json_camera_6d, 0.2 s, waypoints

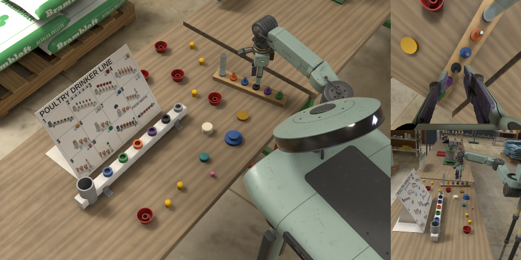R 241 -208 1973, 0 61 79, -1 -79 61, 34. Base. Camera 1528, 0 -61 -79
{"arm": {"position": [0.241, -0.208, 1.973], "rotation": [-1.000, 0.009, -0.012, -0.014, -0.793, 0.609], "gripper": 0.034}, "base": [0.000, 0.000, 0.000]}

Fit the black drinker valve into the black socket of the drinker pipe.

{"arm": {"position": [0.241, -0.195, 1.990], "rotation": [-1.000, 0.009, -0.012, -0.014, -0.793, 0.609], "gripper": 0.034}, "base": [0.000, 0.000, 0.000]}
